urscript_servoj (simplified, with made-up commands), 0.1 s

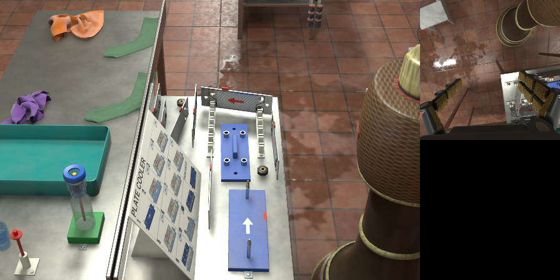R joints 49 10 27 103 0 40 -49, 367 -383 1156, 0 0 -100, 0 100 0, 132. Torso joints 418. Base. Camera 430 1484 2160, 13 -75 -65, -99 -16 -1
servoj([0.8525, 0.1755, 0.4691, 1.7923, 0.0012, 0.7027, -0.8535])
rq_move(0)
set_torso([0.418])
set_base([0.000, 0.000, 0.0000])

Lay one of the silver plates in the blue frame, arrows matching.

servoj([0.8530, 0.1754, 0.4689, 1.7920, 0.0010, 0.7048, -0.8539])
